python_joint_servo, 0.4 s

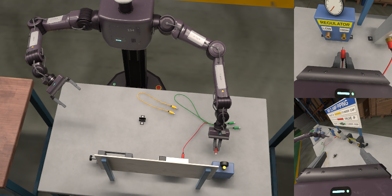R joints 3 75 12 112 -52 31 -92, 508 -245 323, 45 81 -39, 73 -58 -36, 110. L joints 61 71 -79 64 -29 5 -97, 633 561 68, 67 -1 -74, -1 -100 1, 13. Torso joints 788. Base. Camera 1275 249 1954, -44 -5 -90, -10 100 -1
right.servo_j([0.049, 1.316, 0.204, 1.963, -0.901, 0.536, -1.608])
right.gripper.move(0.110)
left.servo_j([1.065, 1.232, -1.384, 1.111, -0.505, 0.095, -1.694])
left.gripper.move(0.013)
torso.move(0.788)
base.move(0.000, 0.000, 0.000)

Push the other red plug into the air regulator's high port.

right.servo_j([0.046, 1.315, 0.210, 1.965, -0.903, 0.536, -1.607])
left.servo_j([1.063, 1.209, -1.386, 1.080, -0.498, 0.102, -1.703])
left.gripper.move(0.000)
